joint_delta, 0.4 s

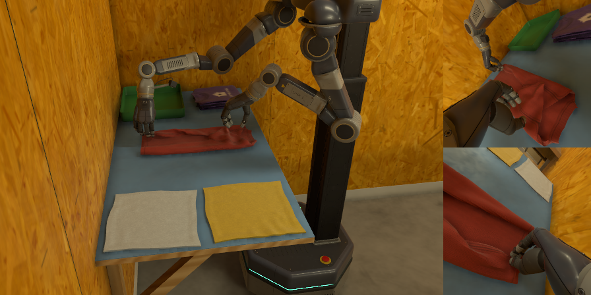R joints -10 61 -12 27 33 -76 -72, 620 -14 832, 2 -21 -98, 11 97 -20, 0, tips 16 37 125, 22 51 126, 7 50 126, -13 47 122, -28 49 109. L joints -19 -20 -12 135 -6 -76 2, 303 66 888, 3 -1 -100, -90 43 -4, 28, tips 15 -25 124, 21 -69 125, 4 -69 125, -13 -69 122, -27 -70 109. Torso joints 600. Base. Camera 552 1389 1564, -13 -86 -50, -99 15 -1

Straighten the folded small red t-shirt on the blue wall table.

R506492513502516504481500t503534483i497481491m498489494r500500500l500500500 L500501499500499500501500t500500500i500500500m500499500r500500500l500500500 B500500500
